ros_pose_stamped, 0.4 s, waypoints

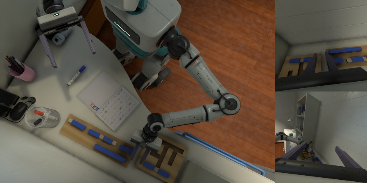R 396 22 433, 39 92 -9, 92 -39 7, 128. L 519 450 85, 66 25 -71, 35 -94 0, 36. Base. Camera 429 350 1104, -14 -12 -98, -69 72 1
right_pose: {position: {x: 0.3956, y: 0.0224, z: 0.4331}, orientation: {x: -0.602, y: -0.426, z: -0.576, w: 0.353}}
right_gripper: {position: 0.1280}
left_pose: {position: {x: 0.5189, y: 0.4497, z: 0.0847}, orientation: {x: -0.909, y: -0.162, z: -0.377, w: 0.069}}
left_gripper: {position: 0.0356}
base: {forward: 0.0000, left: 0.0000, turn_left: 0.000}

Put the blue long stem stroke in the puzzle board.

left_pose: {position: {x: 0.5317, y: 0.4003, z: 0.0865}, orientation: {x: -0.923, y: 0.046, z: -0.381, w: -0.019}}
base: {forward: -0.0003, left: 0.0000, turn_left: 0.000}
